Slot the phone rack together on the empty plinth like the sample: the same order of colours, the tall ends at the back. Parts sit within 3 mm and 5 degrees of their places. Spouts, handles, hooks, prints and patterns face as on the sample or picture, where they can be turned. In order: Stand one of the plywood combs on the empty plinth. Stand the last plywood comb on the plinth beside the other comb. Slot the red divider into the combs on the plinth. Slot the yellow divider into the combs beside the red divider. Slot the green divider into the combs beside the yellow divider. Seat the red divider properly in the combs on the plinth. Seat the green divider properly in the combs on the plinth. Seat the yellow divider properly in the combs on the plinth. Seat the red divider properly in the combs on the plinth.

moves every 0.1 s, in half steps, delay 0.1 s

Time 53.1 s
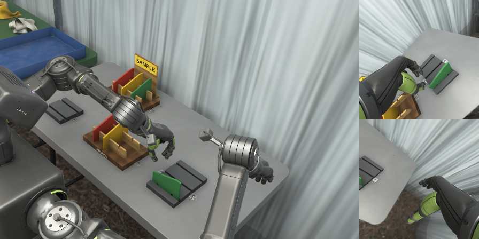C537 R560677420500600500566500576096t515488623i521606624m504606625r487607622l472604602e525675345 L510705469503600502420504440022t515472624i523435625m506435625r490460566l479461559e432659504

L522522472500476500500
L511522485500486500500
L504518495500494500500
L500510500
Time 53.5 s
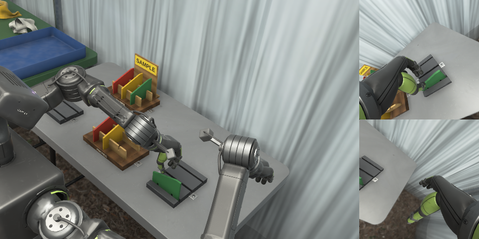C537 R560677420500600500566500576096t515488623i521606624m504606625r487607622l472604602e525675345 L515710464502600502430503429022t515472624i523435625m506435625r490460566l479461559e437661498

hold
hold
L496508498
L496522498
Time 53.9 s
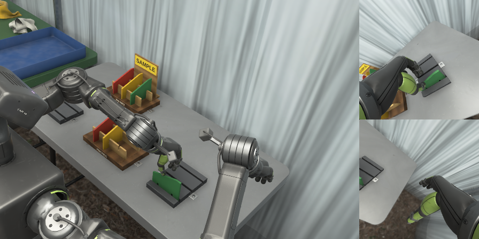C537 R560677420501600500565500576096t515488623i521606624m504606625r487607622l472604602e525675345 L515711464502600502430503429022t515472624i523435625m506435625r490460566l479461559e438662498

L497536500
L498544501t500496500i501504500m500504500
L496540501t500494499i500502499m500502499r500500499e507534503
L496526498t500497500i500503500m500503500r500499500e507530500
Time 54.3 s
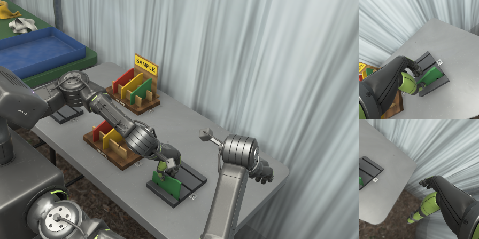C537 R560677420500600500566500576096t515488623i521606624m504606625r487607622l472604602e525675345 L515719464502600502430503429018t515470624i524437625m506437625r490460566l479461559e439667499

L497512500t500495498i500503499m500503499r500500499e504518499
Lt500500501i500501501m500501501r500500501
Lt500496499i500501500m500501500r500500499
Lt500500501i500503501m500503501r500500501
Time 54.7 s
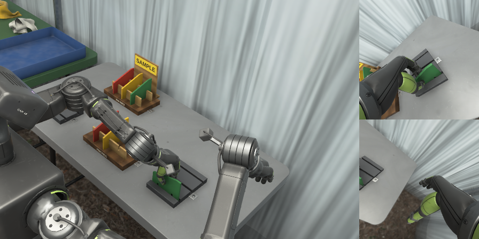C537 R560676420500600500565500576096t515488623i521606624m504606625r487607622l472604602e525675345 L515722464502600502430503429013t515466624i524439625m506439625r490460566l479461559e439670499

Lt500497500i500505500m500505500
Lt500498501i500505500m500505500
Lt500497501i500506500m500505500
Lt500496500i500505500m500505500r500500499
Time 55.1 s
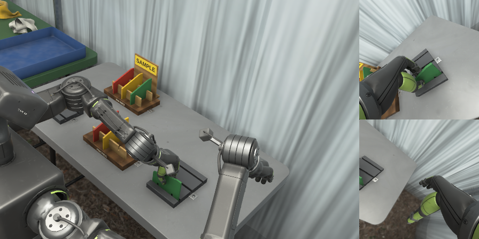C537 R560677420500600500565500576096t515488623i521606624m504606625r487607622l472604602e525675345 L514722464502600502430503429005t515464624i524444626m506444625r490460567l479461559e439670499

Lt500499500i500502500m500503500
Lt501490497i499504498m500503498r500500498
Lt502481493i498508496m499506496r500500497l500500497
L497496500t502475489i497511495m499509494r500500497
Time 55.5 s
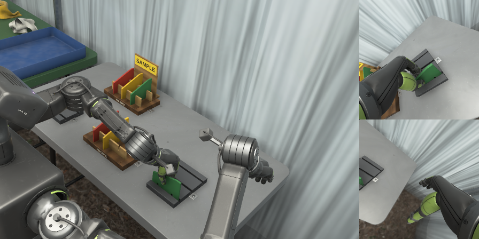C537 R560677420500600500566500576096t515488623i521606624m504606625r487607622l472604602e525675345 L514722464502600502430503429002t515463625i524446626m507446625r490460565l479461559e439670499

L497488500t502477490r500500497
L497474500i497512495m499511494r500500497l501499498
L493454505502496499500m499511495r500500497l501499498
L490442510502490499500r500500497l501499498
